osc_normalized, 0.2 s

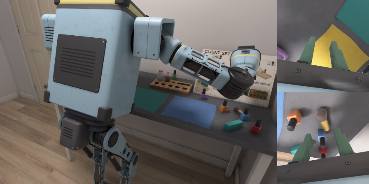R 336 -635 914, -17 -15 -97, 60 -80 2, 46. L 366 124 995, 17 -36 -92, -91 -41 -1, 31. Base. Camera -608 -497 1314, 80 39 -45, 44 -90 1

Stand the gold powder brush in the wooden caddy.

[-0.015, -0.010, -0.019, -0.098, 0.148, 0.038, 0.17, 0.000, 0.000, 0.000, 0.000, 0.000, 0.000, 0.44, 0.000, 0.000, 0.000]
